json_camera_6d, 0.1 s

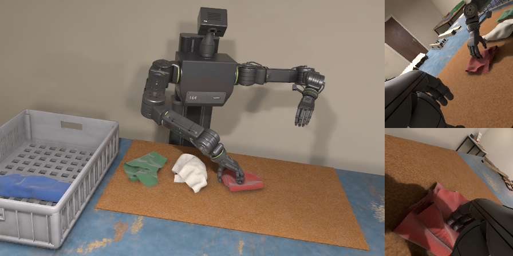R 141 200 1513, -5 91 42, 99 -1 14, 56, tips 12 5 104, 18 73 105, 3 73 105, -11 74 102, -22 72 92. L 452 -24 1659, -17 95 26, 39 -18 90, 40, tips 13 -13 104, 18 -66 105, 3 -65 105, -11 -66 102, -23 -68 92. Base. Camera 807, 10 -90 -41
{"right": {"position": [0.141, 0.200, 1.513], "rotation": [-0.126, -0.424, 0.897, 0.991, -0.006, 0.137], "gripper": 0.056, "thumb": [0.012, 0.005, 0.104], "index": [0.018, 0.073, 0.105], "middle": [0.003, 0.073, 0.105], "ring": [-0.011, 0.074, 0.102], "little": [-0.022, 0.072, 0.092]}, "left": {"position": [0.452, -0.024, 1.659], "rotation": [-0.904, -0.260, 0.339, 0.390, -0.180, 0.903], "gripper": 0.040, "thumb": [0.013, -0.013, 0.104], "index": [0.018, -0.066, 0.105], "middle": [0.003, -0.065, 0.105], "ring": [-0.011, -0.066, 0.102], "little": [-0.023, -0.068, 0.092]}, "base": [0.000, 0.000, 0.000]}

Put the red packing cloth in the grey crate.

{"right": {"position": [0.142, 0.201, 1.513], "rotation": [-0.126, -0.426, 0.896, 0.991, -0.009, 0.135], "gripper": 0.046, "thumb": [0.012, 0.011, 0.104], "index": [0.018, 0.068, 0.105], "middle": [0.003, 0.068, 0.105], "ring": [-0.011, 0.069, 0.102], "little": [-0.023, 0.070, 0.091]}, "left": {"position": [0.452, -0.024, 1.659], "rotation": [-0.904, -0.261, 0.339, 0.390, -0.181, 0.903], "gripper": 0.040, "thumb": [0.013, -0.013, 0.104], "index": [0.018, -0.065, 0.106], "middle": [0.003, -0.066, 0.105], "ring": [-0.010, -0.067, 0.102], "little": [-0.023, -0.068, 0.092]}, "base": [0.000, 0.000, 0.000]}
